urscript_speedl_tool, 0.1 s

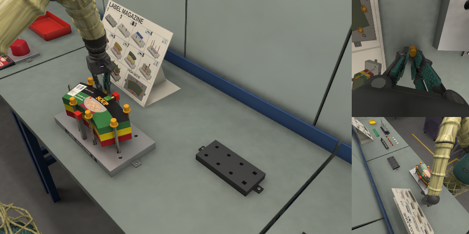R -288 760 1052, 0 100 0, -87 -1 -49, 16. Base. Camera 784, 0 65 76, 100 -1 0

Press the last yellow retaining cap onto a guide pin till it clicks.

speedl(in_tool([0.000, 0.001, -0.089, 0.00, 0.00, 0.00]), a=5)
rq_move(238)
set_base([0.000, 0.000, 0.00])
